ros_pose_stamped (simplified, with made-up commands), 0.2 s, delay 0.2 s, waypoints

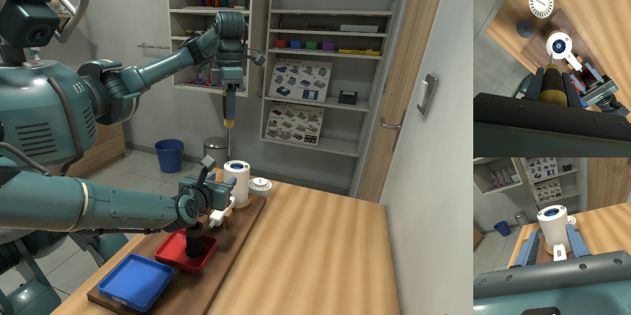R 439 158 155, -1 98 -17, 100 1 -1, 46. L 409 261 296, 2 0 -100, 56 -83 1, 29. Base. Camera 691 -402 508, -32 84 -43, 93 37 3
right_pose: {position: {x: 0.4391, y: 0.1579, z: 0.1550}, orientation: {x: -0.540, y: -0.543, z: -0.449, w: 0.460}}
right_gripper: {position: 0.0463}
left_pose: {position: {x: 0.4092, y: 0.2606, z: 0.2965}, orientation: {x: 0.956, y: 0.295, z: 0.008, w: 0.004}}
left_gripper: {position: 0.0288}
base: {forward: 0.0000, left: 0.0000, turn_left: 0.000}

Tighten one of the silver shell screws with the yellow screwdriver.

right_pose: {position: {x: 0.4391, y: 0.1578, z: 0.1547}, orientation: {x: -0.540, y: -0.543, z: -0.449, w: 0.460}}
left_pose: {position: {x: 0.4083, y: 0.2599, z: 0.2966}, orientation: {x: 0.709, y: 0.706, z: 0.006, w: 0.001}}
left_gripper: {position: 0.0184}
base: {forward: -0.0005, left: -0.0003, turn_left: 0.000}
